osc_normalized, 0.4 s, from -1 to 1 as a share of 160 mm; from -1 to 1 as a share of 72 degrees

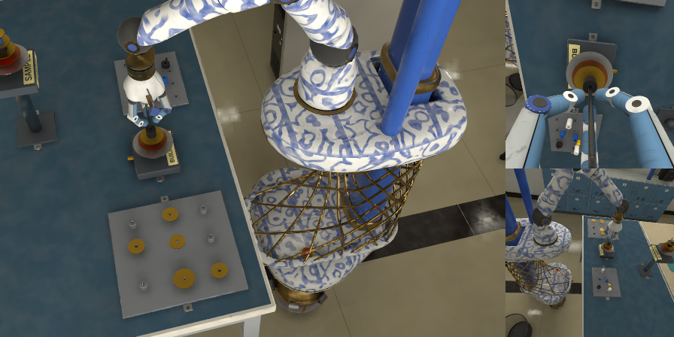R 509 16 959, 1 0 -100, 92 -39 1, 15, tips 0 -16 146, 14 8 147, -13 7 146. Base. Camera 525 939 2028, -17 -55 -82, -97 25 3

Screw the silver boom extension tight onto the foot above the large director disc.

[-0.001, -0.003, 0.002, -0.007, -0.001, 0.664, 0.79, 0.000, 0.000, 0.000, 0.000, 0.000, 0.000, 0.000, 0.000, 0.000, 0.000, 0.000, 0.000]
